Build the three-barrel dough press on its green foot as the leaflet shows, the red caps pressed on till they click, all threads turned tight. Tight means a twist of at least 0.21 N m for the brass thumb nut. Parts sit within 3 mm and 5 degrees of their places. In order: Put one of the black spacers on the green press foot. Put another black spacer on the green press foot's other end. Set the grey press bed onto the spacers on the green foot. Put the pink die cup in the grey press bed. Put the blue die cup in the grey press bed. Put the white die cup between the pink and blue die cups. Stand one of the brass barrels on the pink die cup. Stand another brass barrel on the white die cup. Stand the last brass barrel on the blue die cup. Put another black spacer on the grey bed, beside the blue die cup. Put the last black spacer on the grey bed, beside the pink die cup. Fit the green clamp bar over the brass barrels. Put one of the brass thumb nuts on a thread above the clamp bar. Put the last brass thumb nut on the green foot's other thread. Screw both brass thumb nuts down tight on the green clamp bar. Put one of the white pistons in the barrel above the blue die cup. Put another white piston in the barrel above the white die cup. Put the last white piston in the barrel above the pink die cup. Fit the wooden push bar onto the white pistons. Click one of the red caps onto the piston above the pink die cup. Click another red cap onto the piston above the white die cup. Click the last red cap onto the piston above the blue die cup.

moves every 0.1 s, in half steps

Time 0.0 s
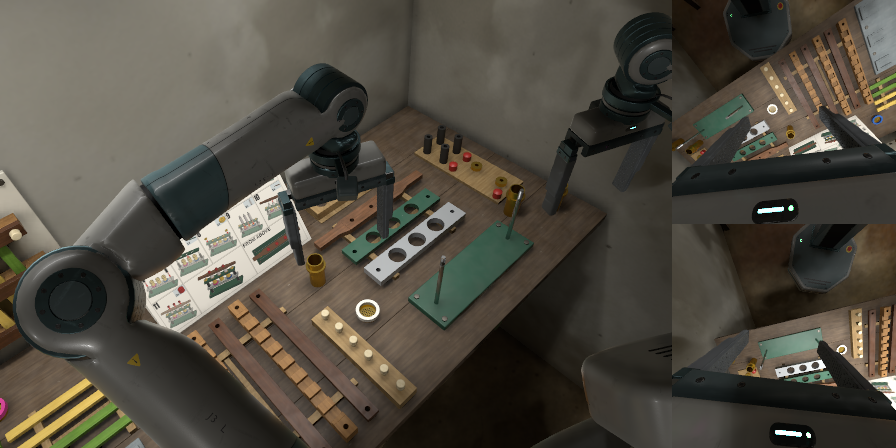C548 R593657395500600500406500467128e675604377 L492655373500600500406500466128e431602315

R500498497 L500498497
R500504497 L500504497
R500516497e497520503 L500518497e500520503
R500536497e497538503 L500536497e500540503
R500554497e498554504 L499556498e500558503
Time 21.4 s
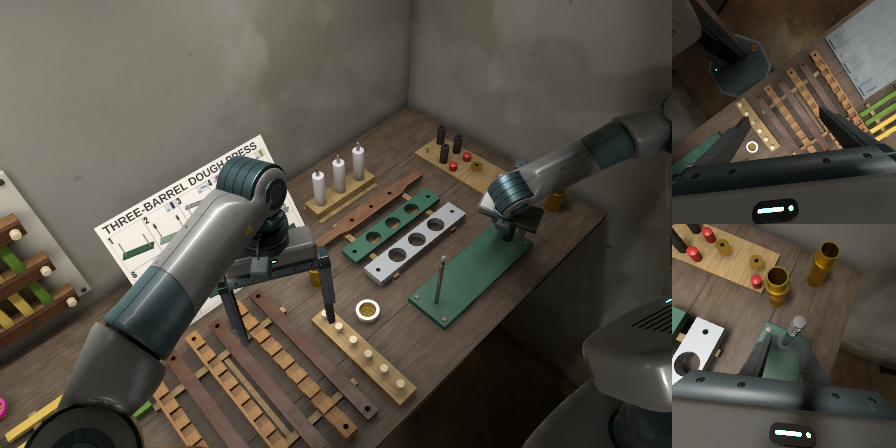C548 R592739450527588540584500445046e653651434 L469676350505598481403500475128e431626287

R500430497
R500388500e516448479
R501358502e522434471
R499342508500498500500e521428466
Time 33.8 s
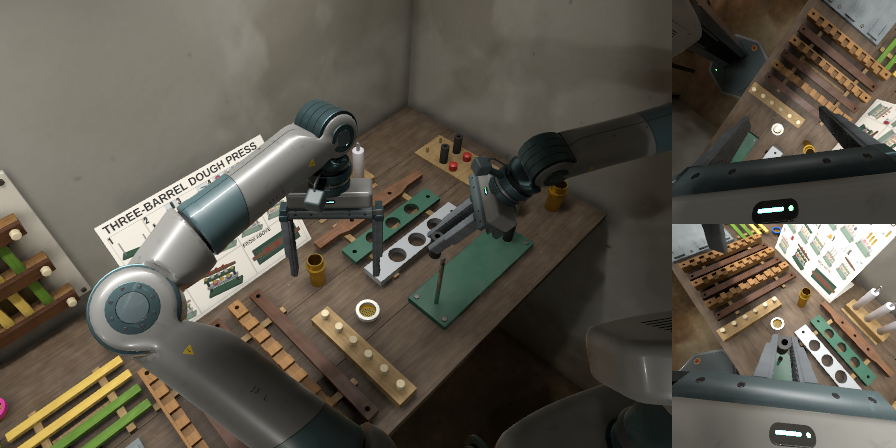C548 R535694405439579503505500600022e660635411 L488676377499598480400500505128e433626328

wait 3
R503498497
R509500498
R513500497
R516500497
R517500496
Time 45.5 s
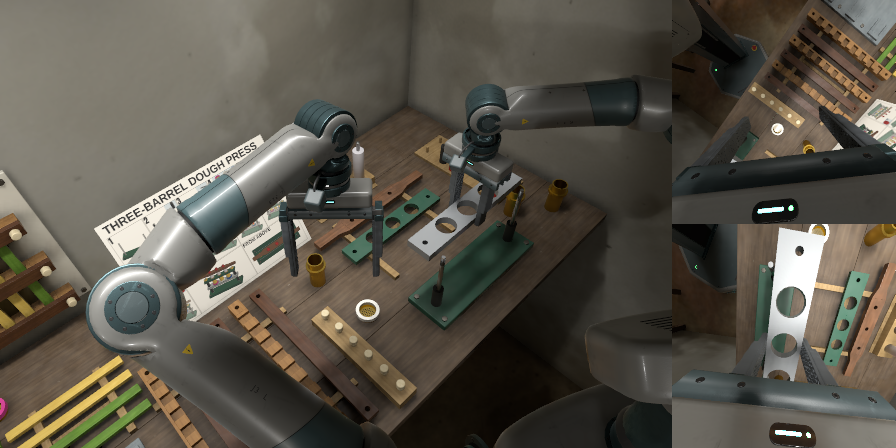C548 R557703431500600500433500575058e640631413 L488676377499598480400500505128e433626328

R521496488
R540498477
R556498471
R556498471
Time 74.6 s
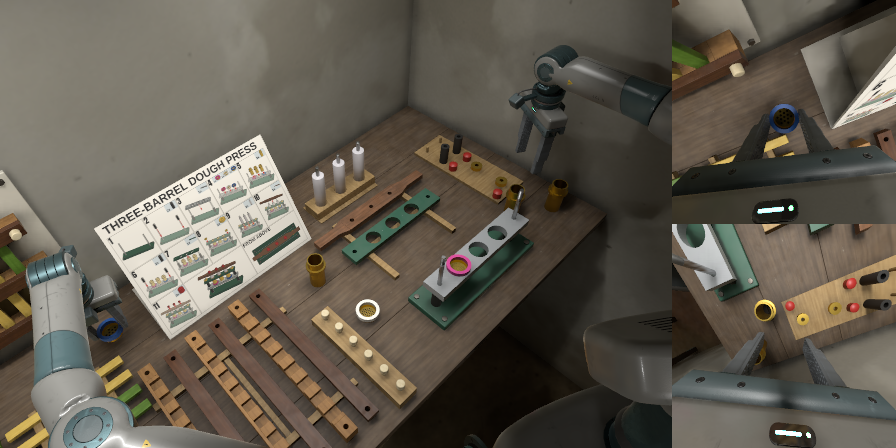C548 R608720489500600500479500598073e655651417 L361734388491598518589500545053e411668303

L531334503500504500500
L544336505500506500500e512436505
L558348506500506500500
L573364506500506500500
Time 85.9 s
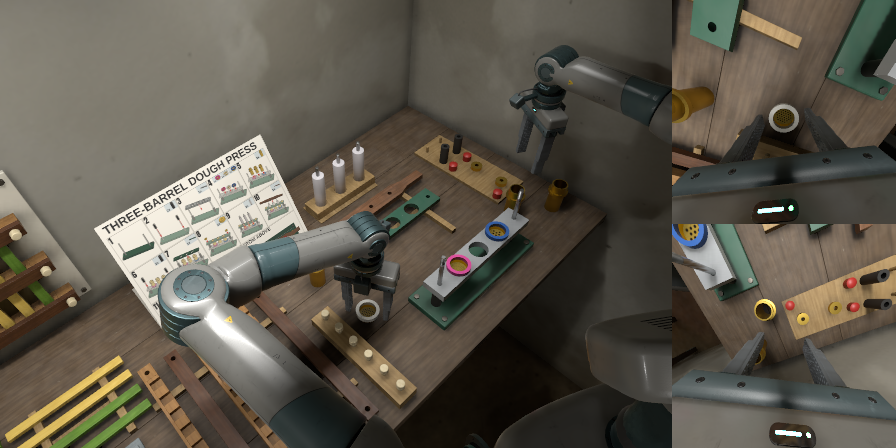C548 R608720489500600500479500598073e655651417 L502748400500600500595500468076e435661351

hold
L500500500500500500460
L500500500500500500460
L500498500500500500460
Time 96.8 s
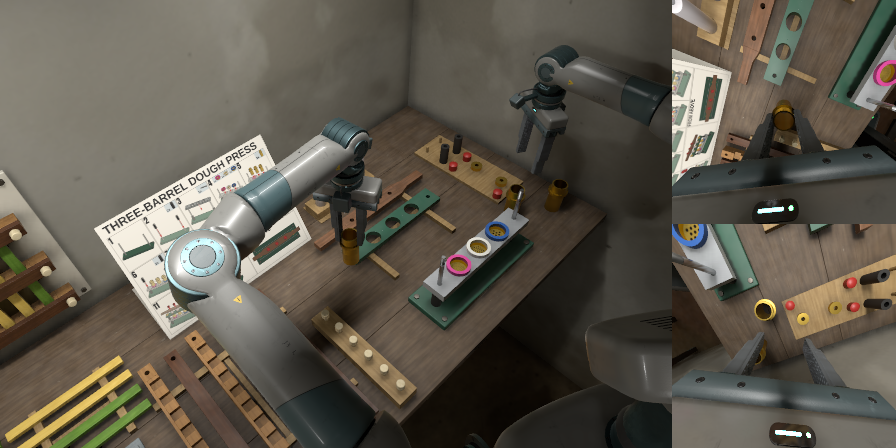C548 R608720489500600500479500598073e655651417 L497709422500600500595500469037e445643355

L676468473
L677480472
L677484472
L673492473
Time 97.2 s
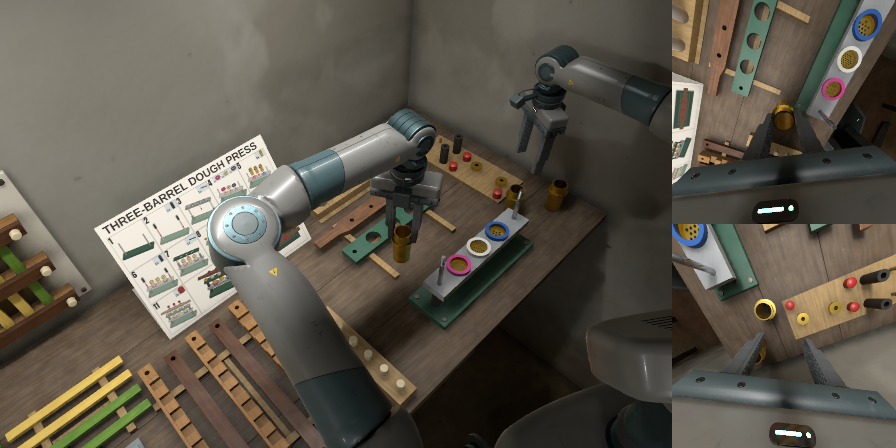C548 R609720489500600500479500598073e655651417 L526705419499600500595501469037e460636365

L666498473
L640506477
L608512482e576498535
L563510489e546502521
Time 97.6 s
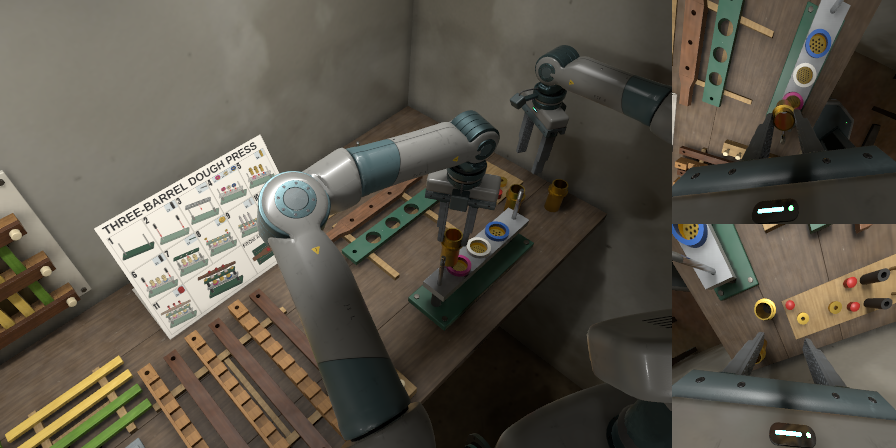C548 R609720489500600500479500598073e655651417 L550706416499600500595501469037e476634373

Le522502510
L509500495
hold
hold
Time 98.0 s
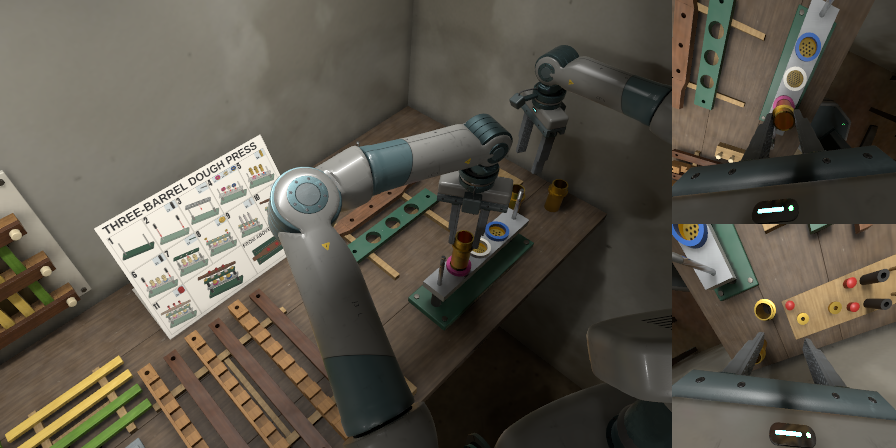C548 R608720489500600500479500598073e655651417 L553707415500600500595500469037e479634374

hold
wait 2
L495496497
hold
hold
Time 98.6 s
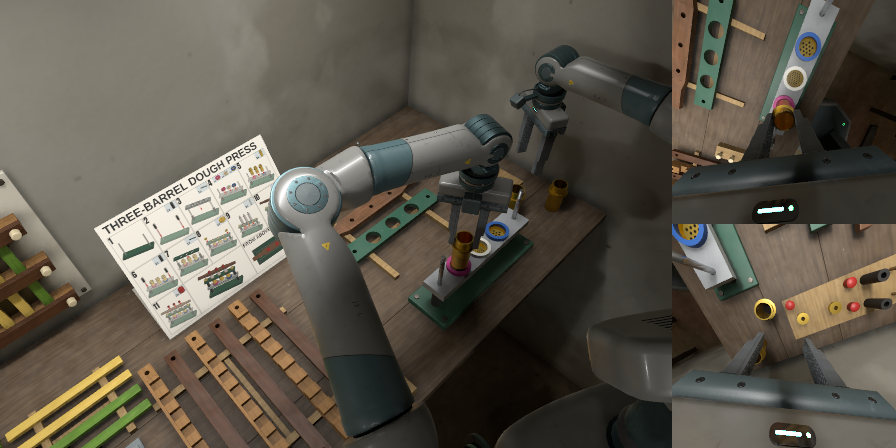C548 R609720489500600500479500598073e655651417 L553707415500600500595500469037e479634374

hold
hold
L499500498
L499504498
L500508497
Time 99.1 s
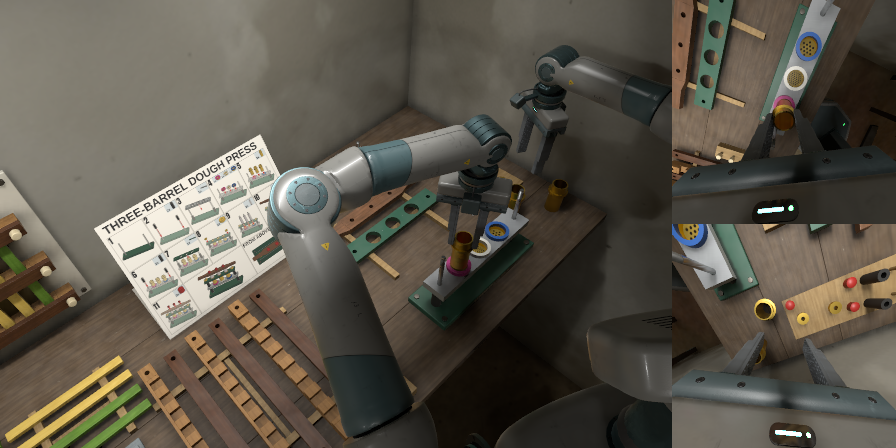C548 R609720489500600500479500598073e655651417 L553707415500600500595500469037e479634374

L500512497
L500512497
L497512497
L497510497
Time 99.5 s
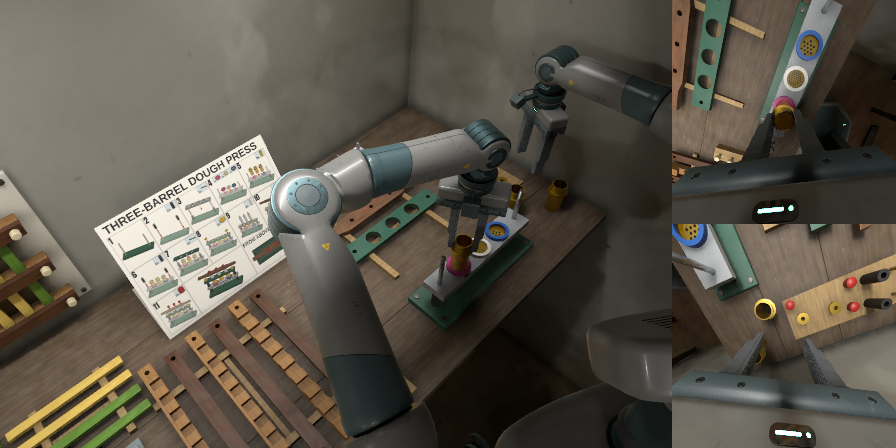C548 R609720489500600500479500598073e655651417 L553710415500600500595500469037e479636375

L497510497502500499500
L500512497
L500512497
L500512497
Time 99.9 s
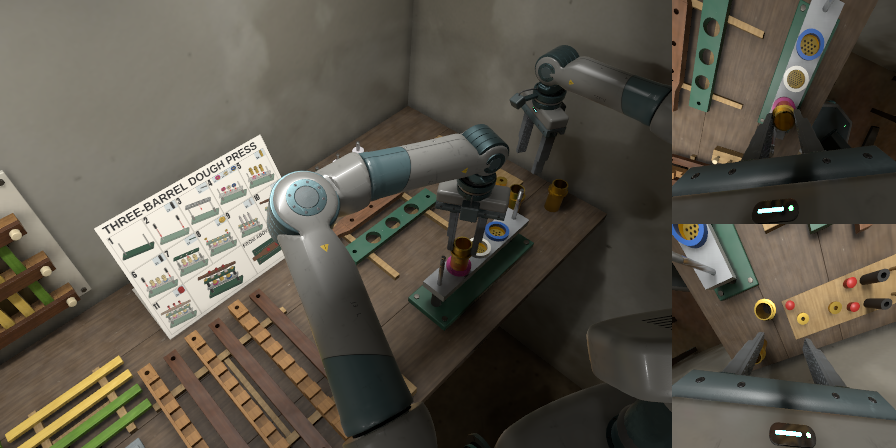C548 R609720489500600500479500598073e655651417 L553712415500600500595500469037e478637375

L499512498
L497510497
hold
L497496497
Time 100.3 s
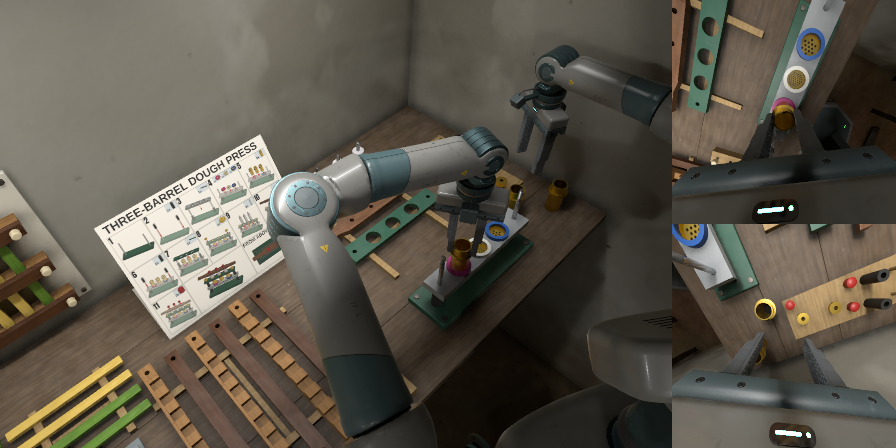C548 R609720489500600500479500598073e655651417 L553713415500600501595500469037e478638375

hold
hold
hold
hold
hold
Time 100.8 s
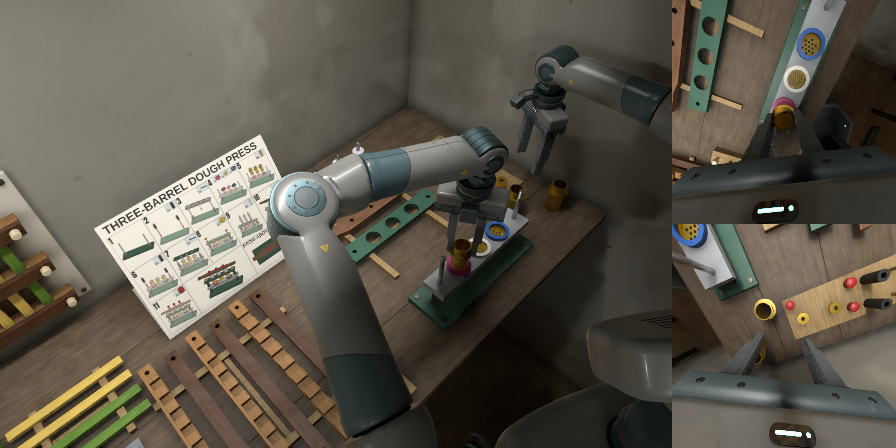C548 R609720489500600500479500598073e655651417 L553713415500600500595500469037e478638375

R489502478 L500500497500500500516
R478510458
R467518436
R462526427 L497494497
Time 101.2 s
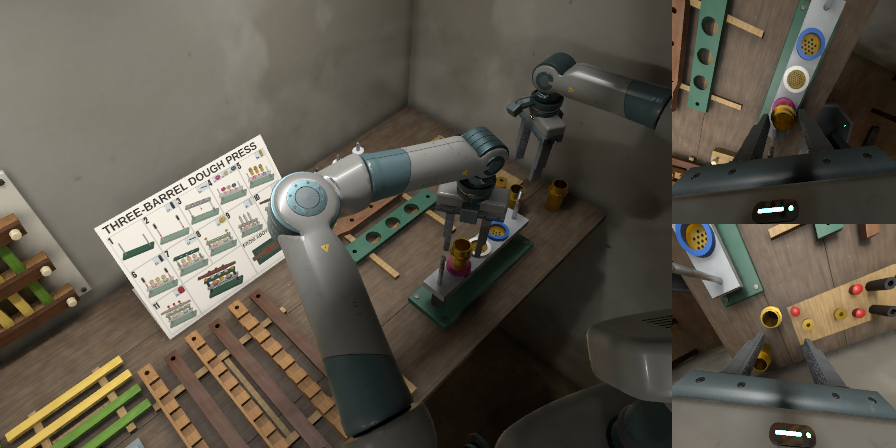C548 R605722483500600500479500598073e658650417 L553713415500600500595500469053e478638375

R465530433 L497472497
R471532446 L494448500500502500500
R482522466 L483440504500504500500
L463450512500510500500
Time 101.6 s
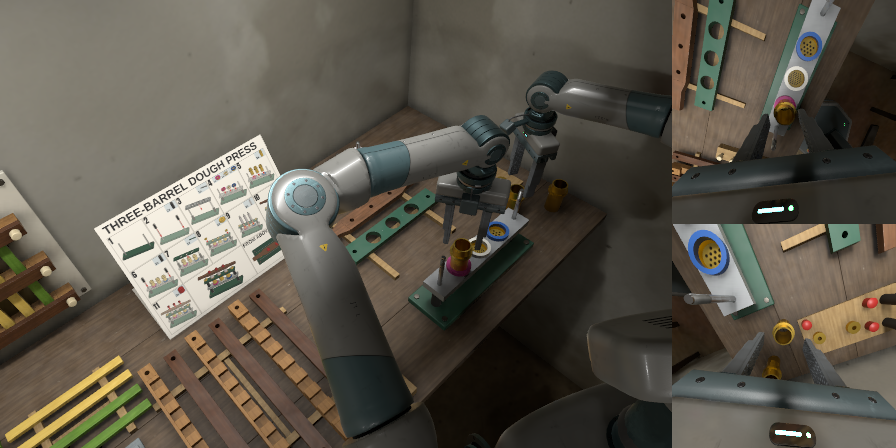C548 R601727475500600500479500598073e662651416 L552706415500600500595500468053e478635374

L428474529500518500500
L394496545500528500500
L367516557500534500500
L354530562500538500500
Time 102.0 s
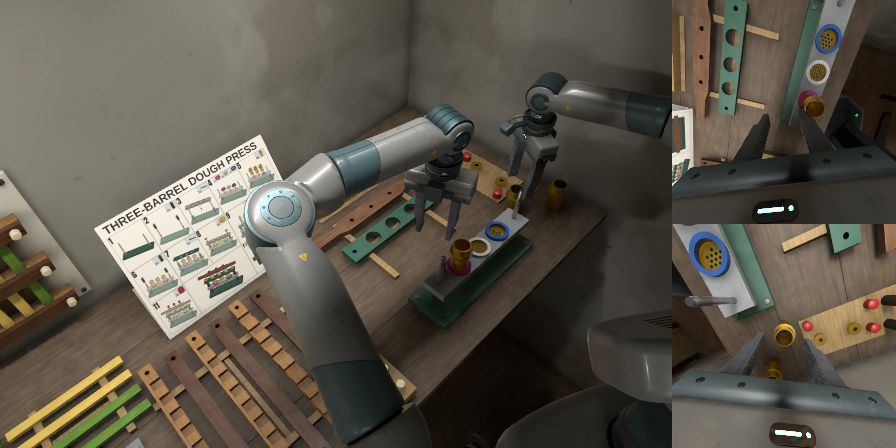C548 R601727475500600500479500598073e662651416 L536706423500600500589500454053e470638371

L348542565500540500500
L348548565500540500500
L348552565501540502500e445554484
L353552561501538502500
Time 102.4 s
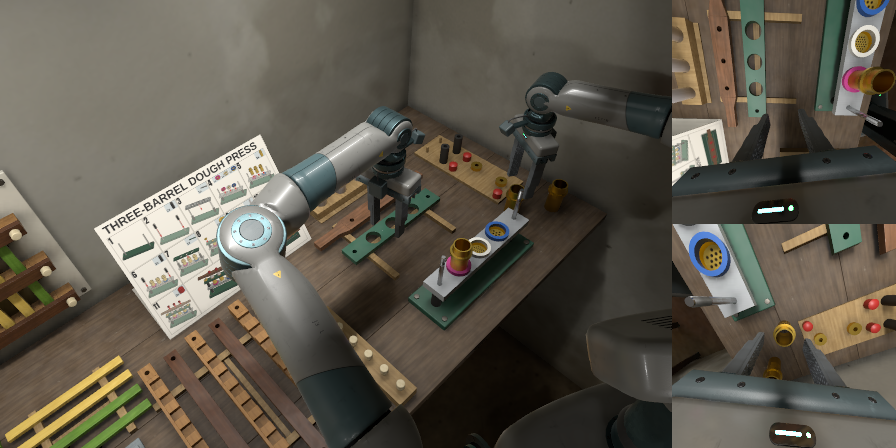C548 R601727475500600500479500598073e662651416 L512714434501600499577499436053e458647368

L370546554501534502500
R500498497 L395538543501528502500
L434522527
hold
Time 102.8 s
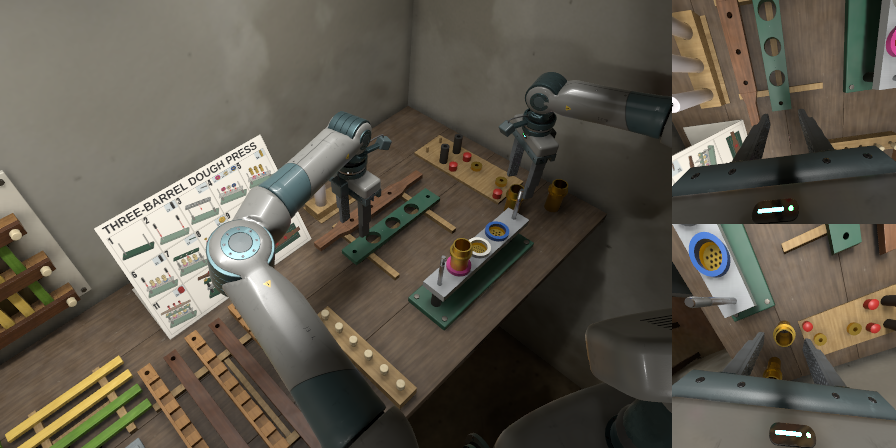C548 R601727475500600500479500598073e662651416 L496720440501600499567499425053e453653366

L487502503
hold
hold
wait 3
R497498497 L503498497
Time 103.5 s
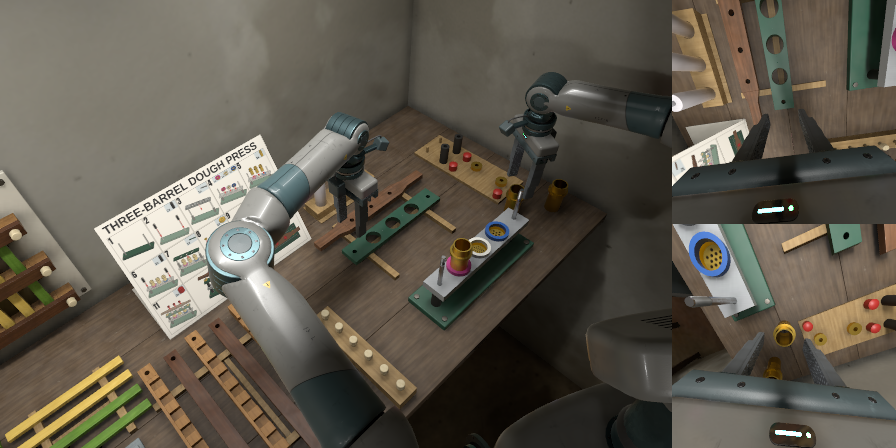C548 R601727475500600500479500598073e662651416 L495720441500600500566500425053e453653366

hold
hold
R497498497
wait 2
R497512497
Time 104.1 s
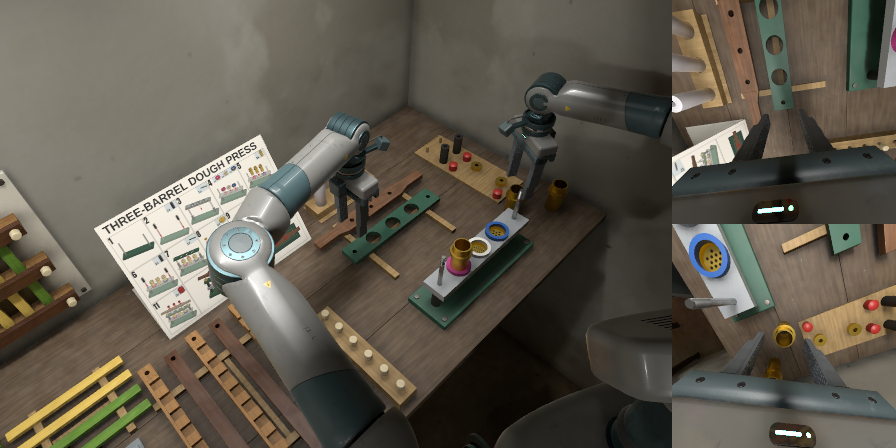C548 R601727475500600500479500598073e662651416 L495720441500600500566500425053e453653366

R497528497
R497538497
R499538498
R499524498
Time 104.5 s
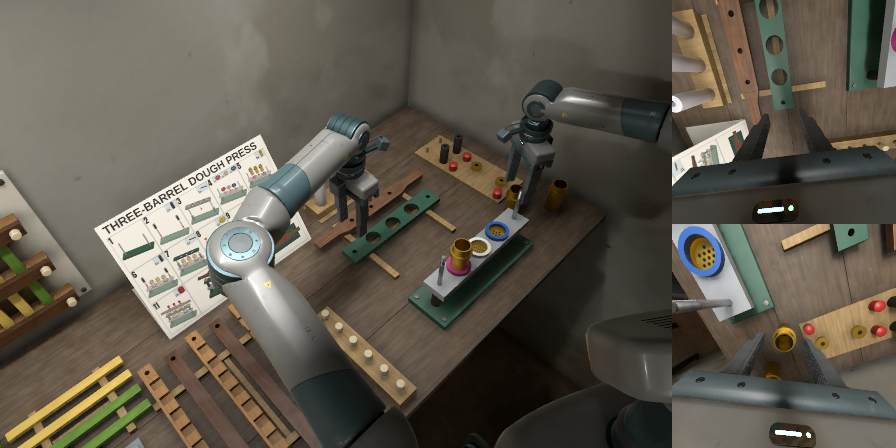C548 R600732475500600500479500598073e662654416 L495720441500600500566500425053e453653366

hold
R500504497
hold
hold
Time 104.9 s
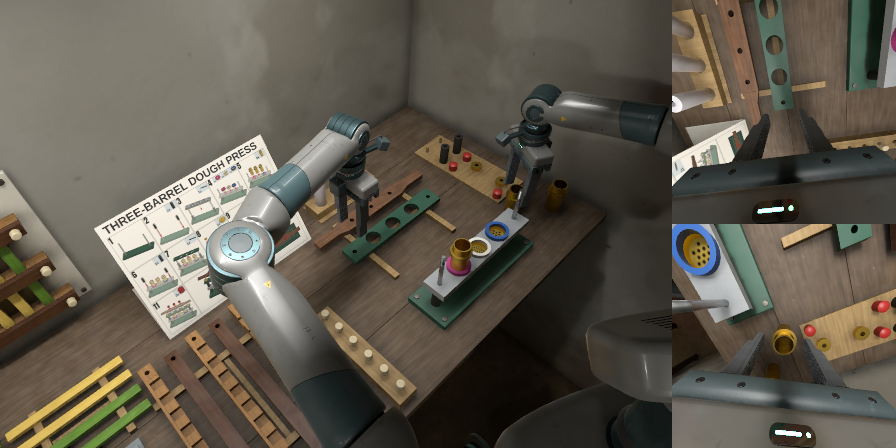C548 R600734475500600500479500598073e662655417 L495720441500600500566500425053e453653366

hold
R499498498500500500460
R499498498500500500460
R500498497500500500460
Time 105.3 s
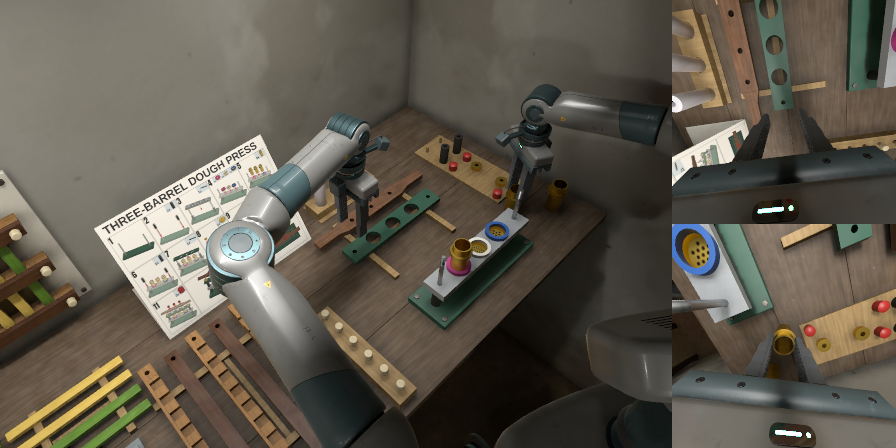C548 R600734475500600500479500598037e662655417 L495720441500600500566500425053e453653366

R500496497500500500463
hold
R500490497
R499468496
R496440495502502499500
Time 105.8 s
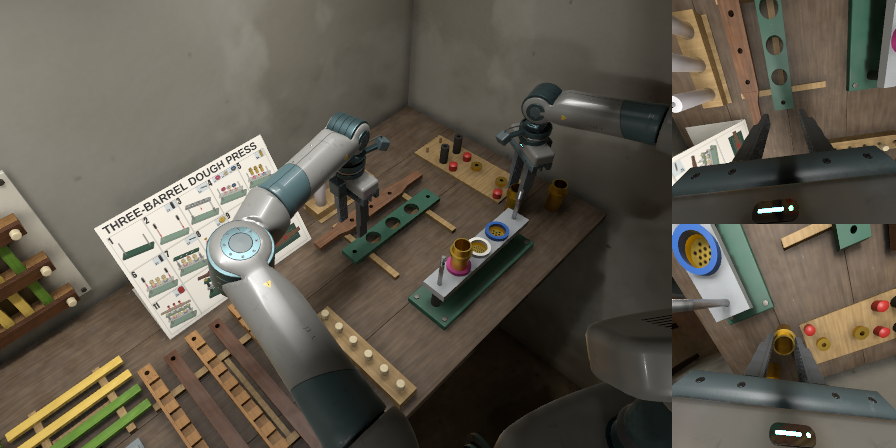C548 R600733475500600499479501598037e662654416 L495720441500600500566500425053e453653366

R485408489502508499500e485454492 L500496497
R475386479500516500500e478440490
R455380465500526500500
R440390451500536500500
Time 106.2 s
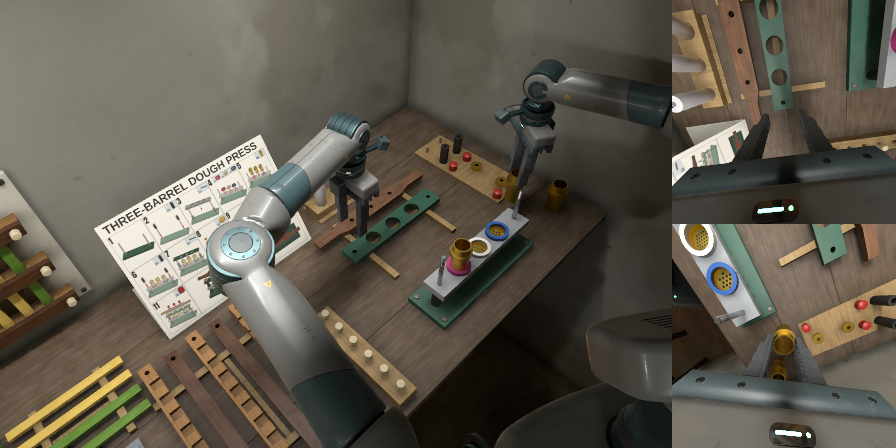C548 R596716472500600500489500599037e660646415 L495720441500600500566500425053e453653366

R423412434500548500500
R412432420500558500500
R407454405500566500500
R408470394500570500500e458450488
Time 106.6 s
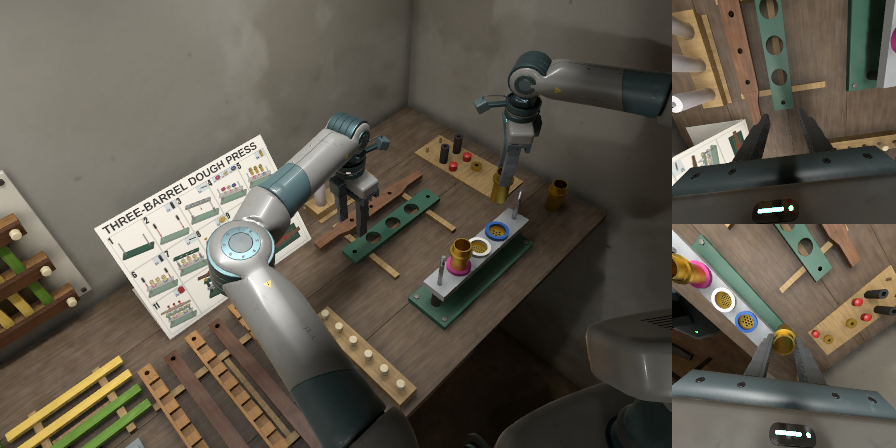C548 R582706459500600500520500598037e655636413 L495720441500600500566500425053e453653366

R417482382500572500500e464450486
R427490373498572501500e470450483
R438496370498570501500e475454482
R449502373498568501500e476456481
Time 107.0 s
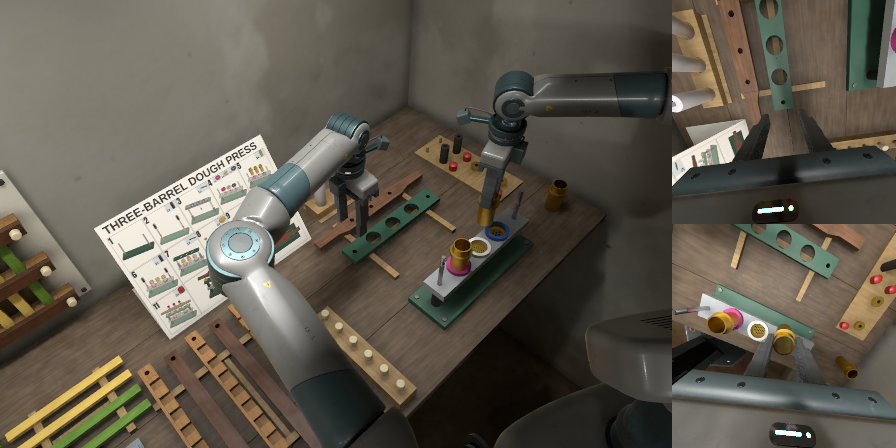C548 R571705440500600501556500583037e651628410 L495720441500600500566500425053e453653366

R461510392498556501500
R473514415500544500500
R486510446500526500500
hold
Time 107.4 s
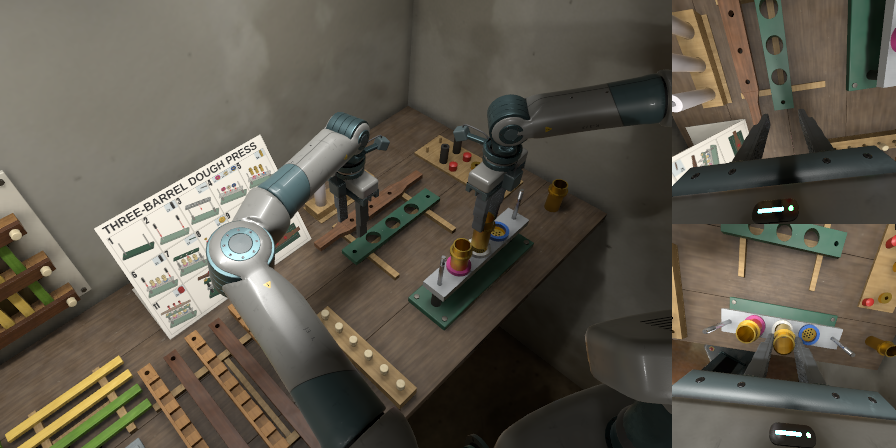C548 R566707427500600501574499568037e648622407 L495720441500600500566500425053e453653366

hold
R500498497498502501500
hold
hold
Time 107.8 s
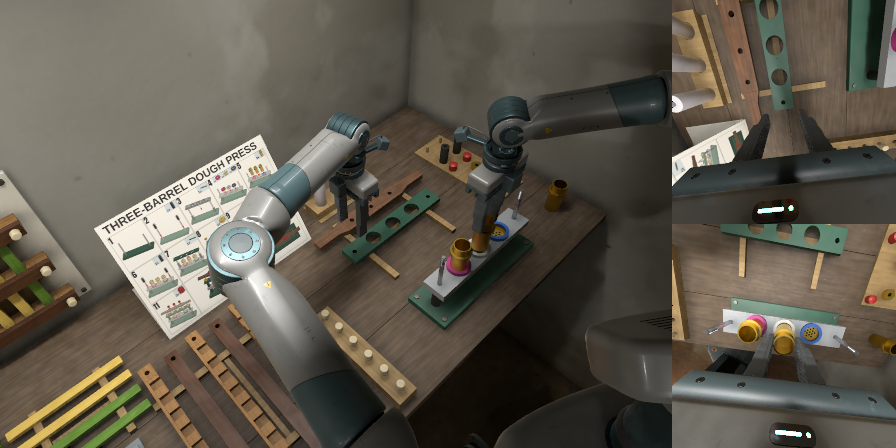C548 R566707427500600500575500567037e648622407 L495720441500600500566500425053e453653366

R500496497
hold
R500498497
R499504498
R500508500
R500512500
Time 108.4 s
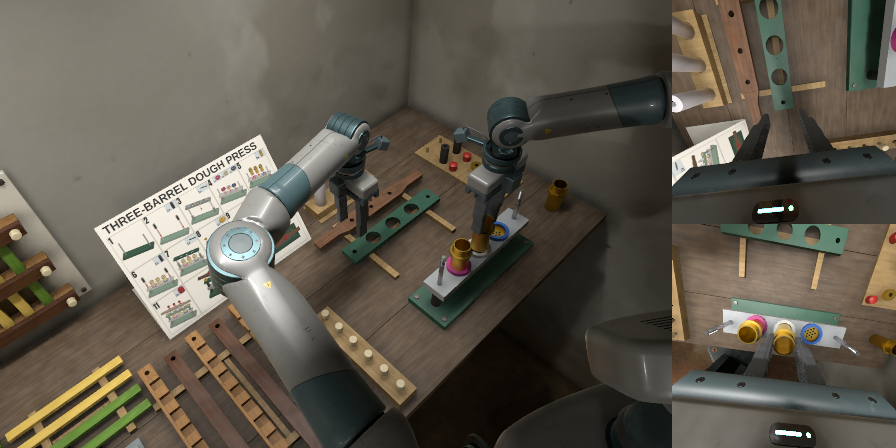C548 R566708427500600500574500567037e648623407 L495720441500600500566500425053e453653366

R502512499
R500512497
R500512497
R500512497
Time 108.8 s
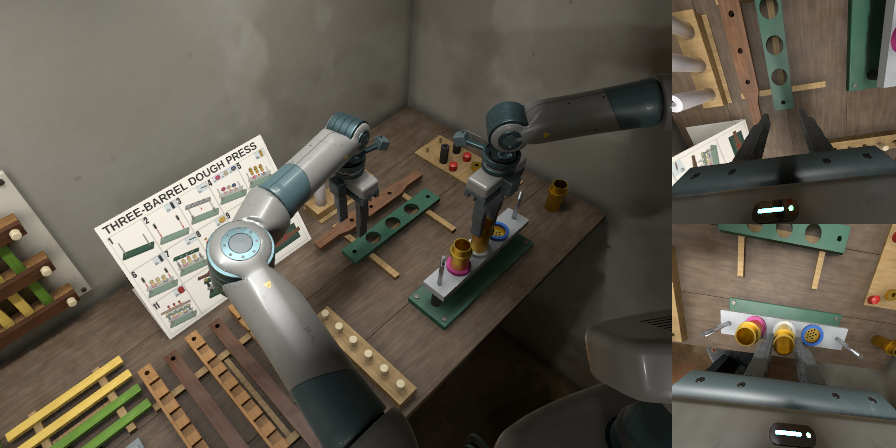C548 R566710427500600500575500567037e648624408 L495720441500600500566500425053e453653366

R500512497
R500510497
R500510497
R500510497
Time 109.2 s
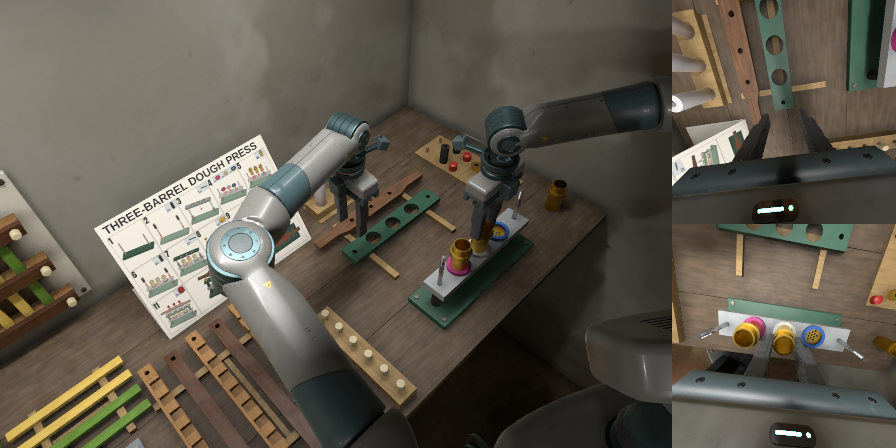C548 R566712427500600500575500567037e647625409 L495720441500600500566500425053e453653366

R500510497
hold
R500496497
hold
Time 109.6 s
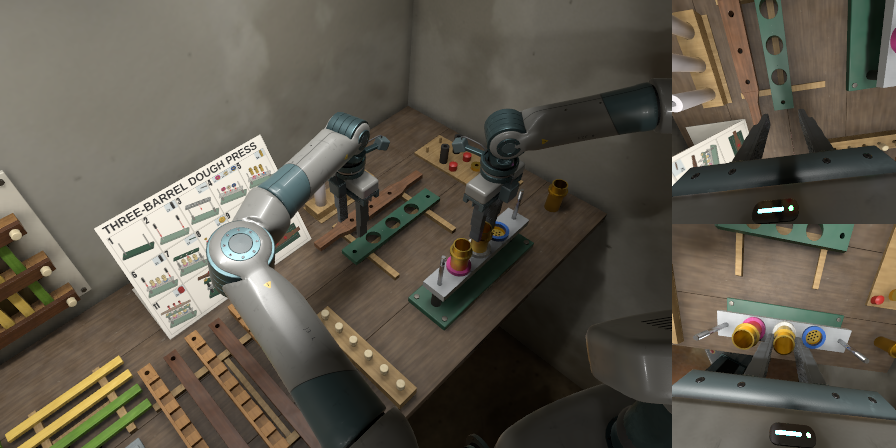C548 R566713427500600500575500567037e647625409 L495720441500600500566500425053e453653366

hold
hold
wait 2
R502498499500500500523
R502500499
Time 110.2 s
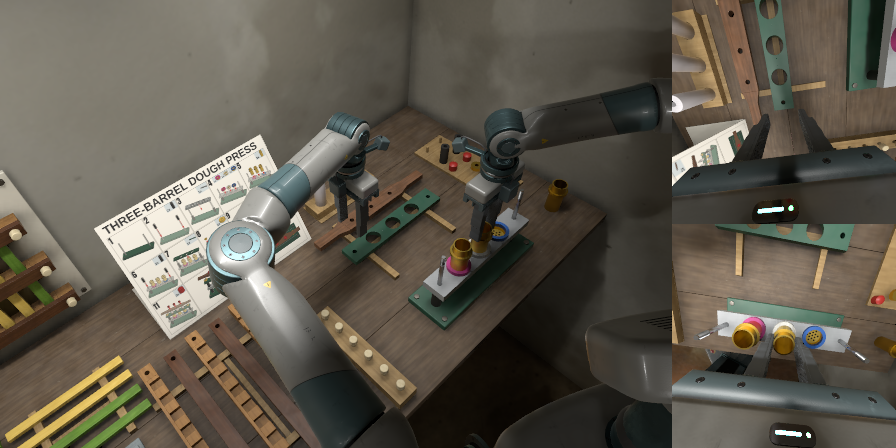C548 R566713427500600500574500567049e647625409 L495720441500600500566500425053e453653366

hold
R502496499
R500472497
R502448499
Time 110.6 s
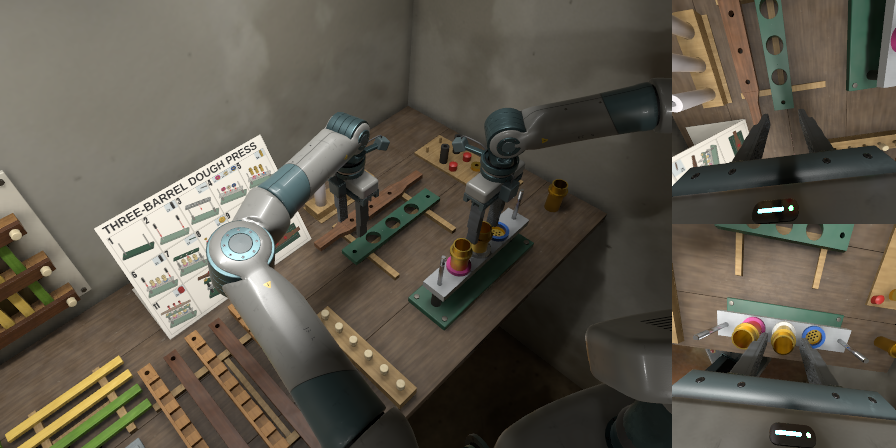C548 R566713427500600500575500567060e647625409 L495720441500600500566500425053e453653366

R511440507503504500500
R527444519503510500500
R554458543504520502500
R581466565505530503500
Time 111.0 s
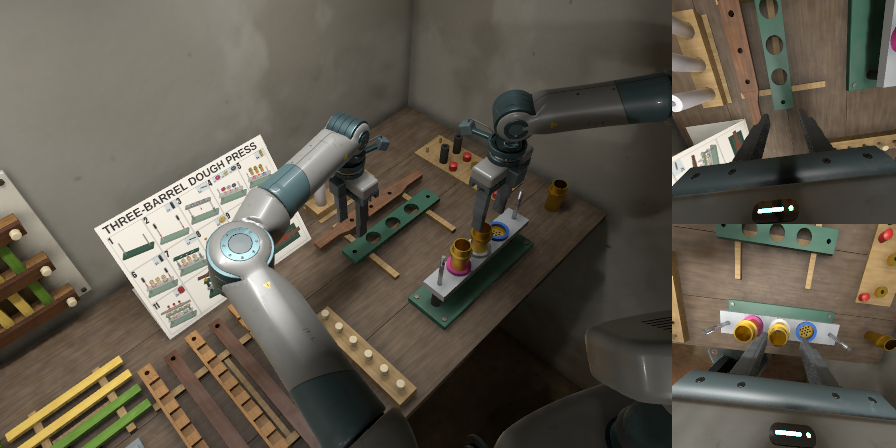C548 R569704430499600501577500563060e651622406 L495720441500600500566500425053e453653366

R605474584508538506500e583506480
R619478596509542505500
R627482602512546505500
R631488604511546504500
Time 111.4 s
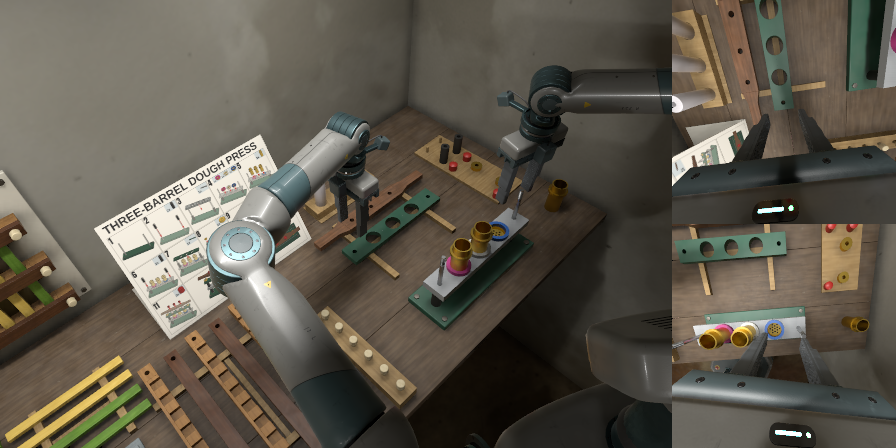C548 R587700444497600506589500545060e665623403 L495720441500600500566500425053e453653366

R633496605511548504500
R631504604513548503500e559526487
R629518601513546503500e549528490
R622532596513544500500e547548500
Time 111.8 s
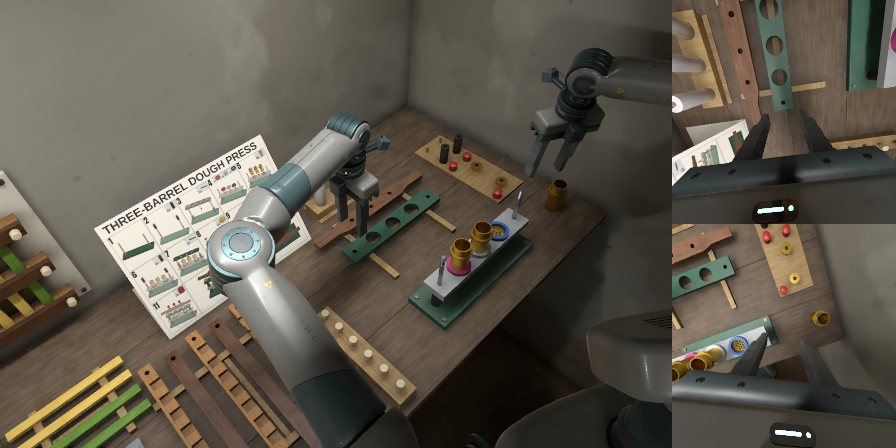C548 R607701461497599513598500520060e677628400 L496720441500600500566500425053e453653366

R609550586510538499500e539560509
R594568575510534499500
R576588559509526498500
R556600542507520499500
